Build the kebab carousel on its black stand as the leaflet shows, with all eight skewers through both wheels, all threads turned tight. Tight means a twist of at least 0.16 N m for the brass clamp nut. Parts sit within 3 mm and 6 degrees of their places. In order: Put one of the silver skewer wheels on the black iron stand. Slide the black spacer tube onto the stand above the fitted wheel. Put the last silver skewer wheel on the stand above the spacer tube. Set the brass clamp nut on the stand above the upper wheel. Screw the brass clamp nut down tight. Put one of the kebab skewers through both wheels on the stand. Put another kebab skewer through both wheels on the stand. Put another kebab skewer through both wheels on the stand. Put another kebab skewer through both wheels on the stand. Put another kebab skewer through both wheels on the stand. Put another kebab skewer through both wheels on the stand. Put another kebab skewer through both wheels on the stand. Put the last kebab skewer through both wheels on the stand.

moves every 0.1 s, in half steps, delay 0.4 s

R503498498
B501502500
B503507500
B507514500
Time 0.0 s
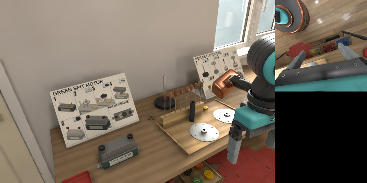C527 R561590333500600500406500466110

B510521500
R500498500 B514528500
B517535501
B520541501
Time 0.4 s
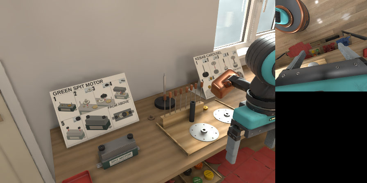C527 R560590333500600500406500466110

B522547501
B524552500
B526557500
B529560500
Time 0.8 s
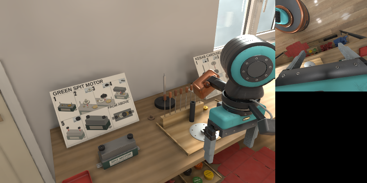C527 R546590334500600500406500466110

B530563501
B531566501
B532568501
B533568501
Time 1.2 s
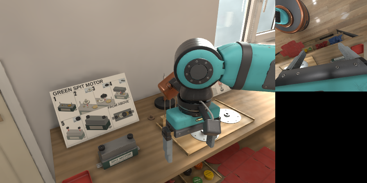C527 R521590336500600500406500466110

B533568501
B532568501
B532566501
B531564500
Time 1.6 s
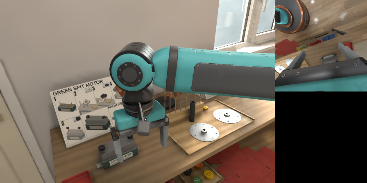C527 R491590339500600500406500466110

B529561500
B527557501
B525553501
B523548501
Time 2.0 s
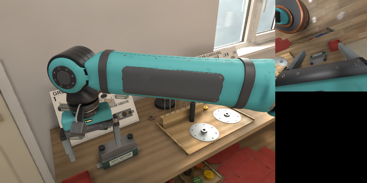C527 R460590341500600500406500466110

B520542500
B517536500
B514530500
B511523500
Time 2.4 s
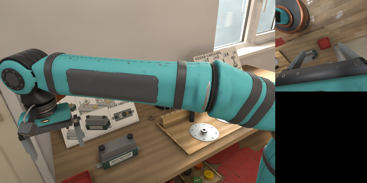C527 R435590344500600500406500465110

B507516500
B504508500
hold
hold
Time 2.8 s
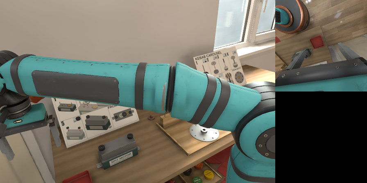C527 R419590345500600500406500465110

hold
hold
R516502507
R534506517503502501496
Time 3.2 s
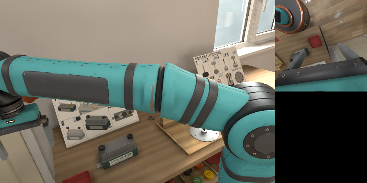C527 R416590345500600500406500465110

R562512532507506503500
R585518546509508504500
R606524557509510504497
R617528564511510503494
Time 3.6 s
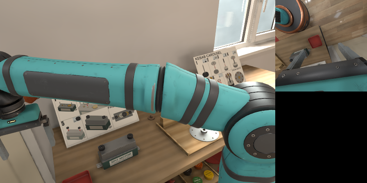C527 R417590346500600500406500465108

R621532566511510503500
R622532568514510503497
R622532568514510503500
R624530567514510503497
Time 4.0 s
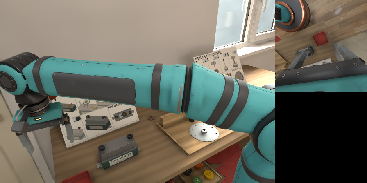C527 R428593352499600504405500469103

R624530567513510502500
R624530567513510502500
R622532568513510502500
R622532568513510502494
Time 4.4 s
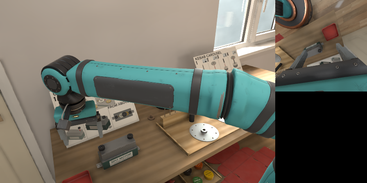C527 R448599364497599510403500475097

R622532568513510502500
R622530568514510500500
R624530567514510500500
R624530567514510500494
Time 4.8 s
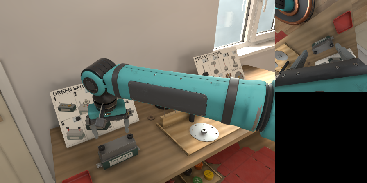C527 R468604375496599516402499480094

R624530567514510500500
R622530568513510499500
R623530569513510499500
R623530569513512499494
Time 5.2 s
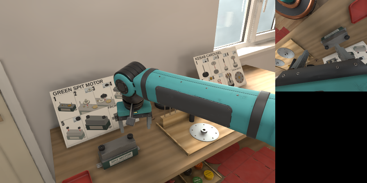C527 R490611388496597524401499486082

R623530569513512499500
R623530569513512499500
R623530569513510499500
R623532569513510499495
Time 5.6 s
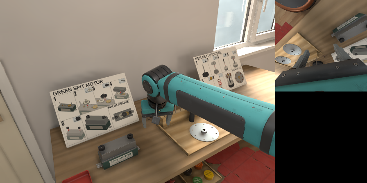C527 R511616400497595531400499492076

R625532568515510498500
R623530569515510498497
R626530570512512497500
R624530571512512497497
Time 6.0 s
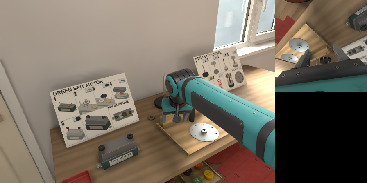C527 R531622411498593537400499498071

R626530570512512497500
R626530570512510497496
R625530568512510497500
R626532570512510497500
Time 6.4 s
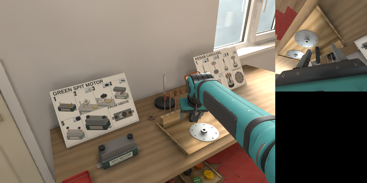C527 R551627423501590544400499504065

R626530570514512496500
R628530569514512496495
R628530569514512496500
R625532568512510497497
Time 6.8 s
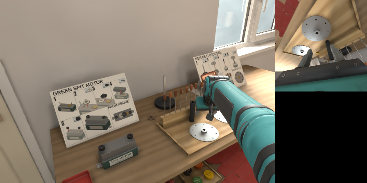C527 R571632435504587549400499510061

R622534570512510497500
R613538571511510498500
R592542565510508496500
R569540554
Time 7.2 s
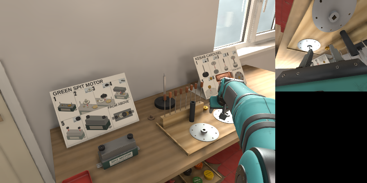C527 R592638446508583555401499516053

R540532538
R522522524
R508512514502502499500
R503504505
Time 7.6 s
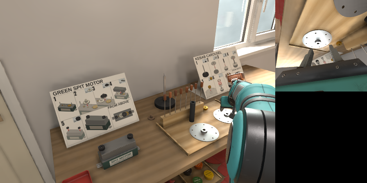C527 R609645458512580559402499521053

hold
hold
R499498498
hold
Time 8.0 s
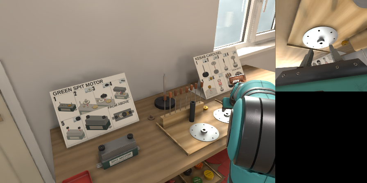C527 R613649462513579560402500521053

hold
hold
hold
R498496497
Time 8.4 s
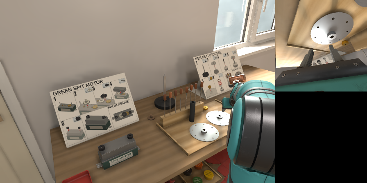C527 R613649462513579560402500522053

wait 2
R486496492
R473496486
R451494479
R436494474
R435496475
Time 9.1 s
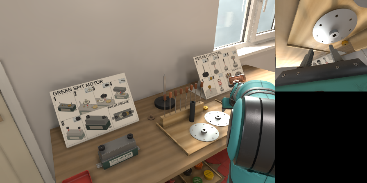C527 R613649462513579560402500522053

R444498478
R461498487
R476500491
R488500496
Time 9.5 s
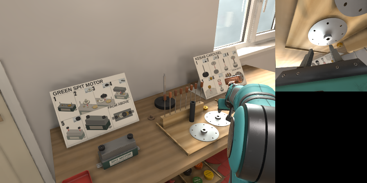C527 R606649459514579560402500522053

R493500497500502500500
hold
hold
hold
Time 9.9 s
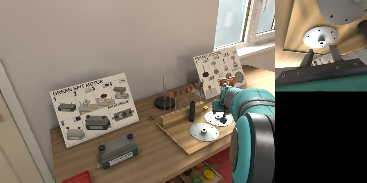C527 R599649457514579560402500522053

hold
R500508504
R501520513
R503536524
R506544532
R506542529
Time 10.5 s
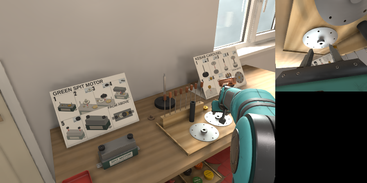C527 R599649457514579560403500523053

R505530523
R503518512
R501506506
R501502502
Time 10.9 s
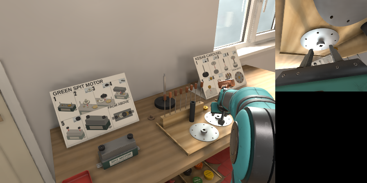C527 R599654460514579560403500523053

hold
R499498498500500500460
R499498498500500500460
R499498498500500500460
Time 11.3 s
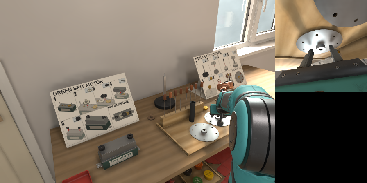C527 R600658463514579560403500523053

hold
hold
hold
R501480497
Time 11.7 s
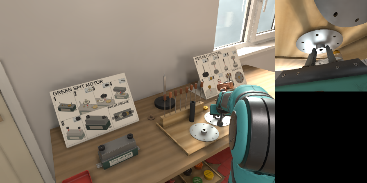C527 R600659464514579560403500523032

R501460497
R499424498
R496396498
R494372499
R493360500
R489354502
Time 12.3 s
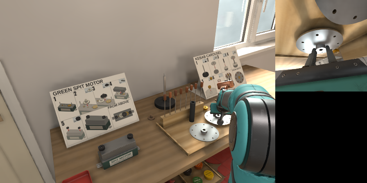C527 R600657464514579560403500523031

R486352504
R480354505
R472358508
R458364512502502499500
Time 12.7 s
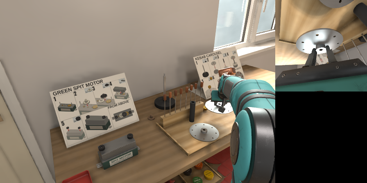C527 R599635464514579560403500523031

R442376520
R423408527502504499500
R405442536501504502500
R390472547501506502500
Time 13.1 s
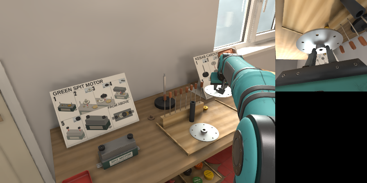C527 R596612465514579560403500523031

R382486557501506502500
R380494568500506500500
R381494577500506500500
R385494584500506500500
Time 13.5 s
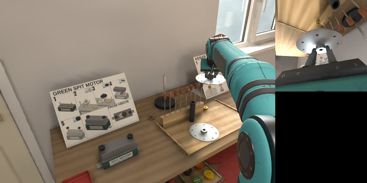C527 R583598470516579559403500525031

R388494589501506502500
R394494594501506502500
R399494598503506501500
R405494601
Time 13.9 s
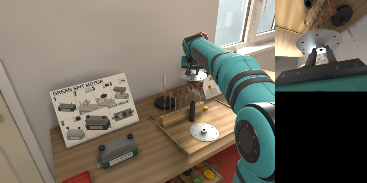C527 R563597482518579559404500529031

R410494601502504499500
R424500590500504500500
R439508573500504500500
R463514547
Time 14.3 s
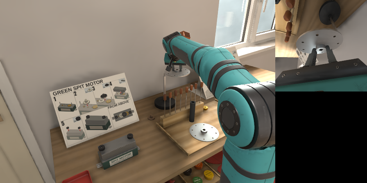C527 R545596498520579558406500533031

R482516523
R494512506
hold
R499502498
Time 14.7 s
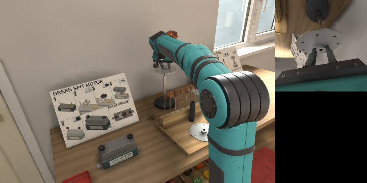C527 R533597513522579557406501535031

hold
hold
hold
hold
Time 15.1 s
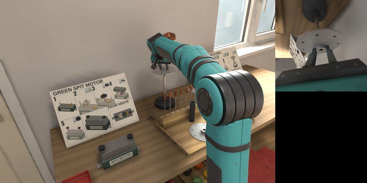C527 R531599515522579557406500535031

R501510497
R502522499
R502534499
R502538499
R501534497
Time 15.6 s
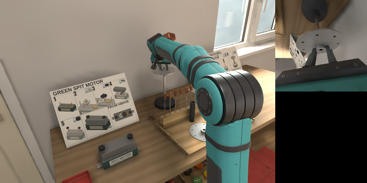C527 R531600515522579557406500535031

R501530497
R500526496
R500530496
R501548497
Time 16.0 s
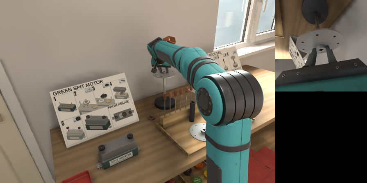C527 R531606515522579557406500535031

R501568497
R501588497500502500500
R501600497
R500604496
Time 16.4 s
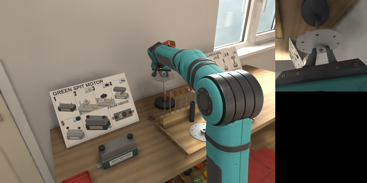C527 R532611515522579558406500535031

R498604497
R500594496
R501582497
R501562497
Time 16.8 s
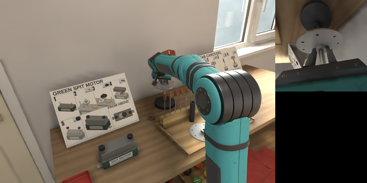C527 R532626515522579558407500536031

R501542497
R499522498
R499510498
hold
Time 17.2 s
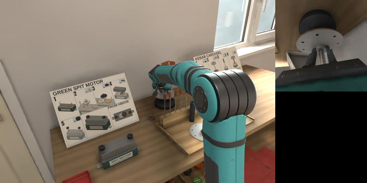C527 R532641515522579558407500536031

hold
R501498497
hold
hold
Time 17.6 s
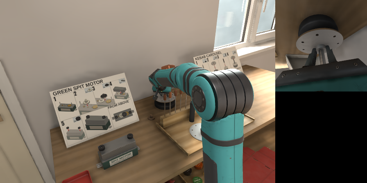C527 R532647515522579557407500536031

R501498497500500500521
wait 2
R499498498
R498490497
R496474490
R494448483
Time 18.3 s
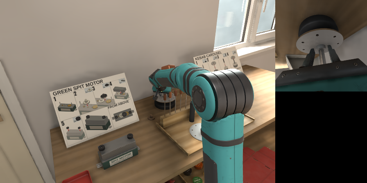C527 R532647515522579557407500536052

R490418473
R488394462
R488378454500498500500
R493374443498496501500
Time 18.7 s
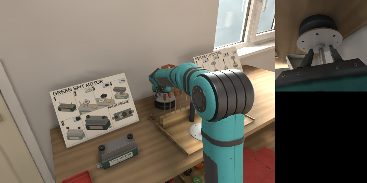C527 R531646515522579557407500536052

R504376434497492502500
R520388422492488503500
R535400408490482504500
R549422397488478503500
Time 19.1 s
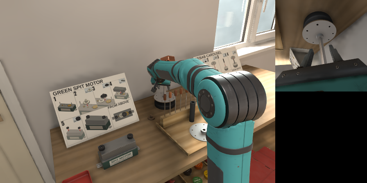C527 R530628508522579557407500536052

R562442391486474504500
R571466387483472503500
R580484387482470504500
R583500387480468503497
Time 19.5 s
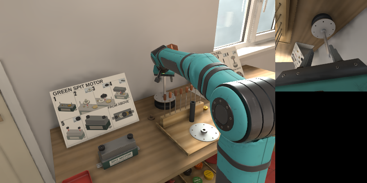C527 R533610495517581556404500528052

R587516389480468503500
R583538399481468500500
R576562410483472499500
R561578431486478500500
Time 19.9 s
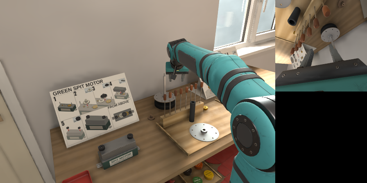C527 R545605477506587550401500512052

R541580456490484499500
R522568479
R509548492
R503528498
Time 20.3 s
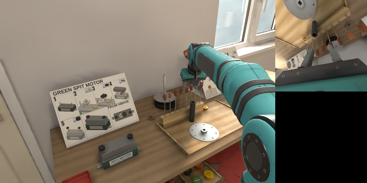C527 R557610462498591542400500496049

R501514497
R500506500
hold
hold
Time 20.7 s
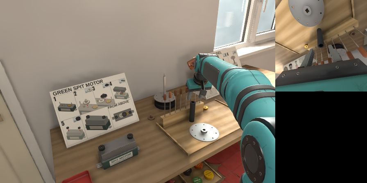C527 R563622457496593538401500489049

hold
hold
R499510503
R499526510
